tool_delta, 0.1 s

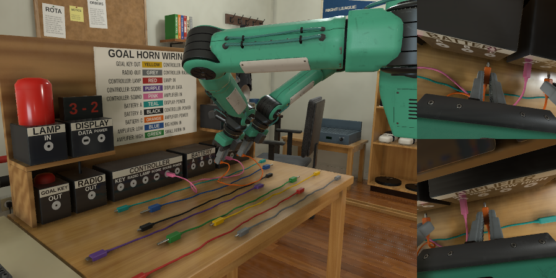R 128 301 1279, -43 86 26, 67 11 73, 11. L 40 302 1179, -31 86 40, 67 -10 74, 11. Base. Camera 359, 0 19 98, 100 0 0

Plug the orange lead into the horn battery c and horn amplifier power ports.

R503500504500500500489 L503502503500500500489 B500500500
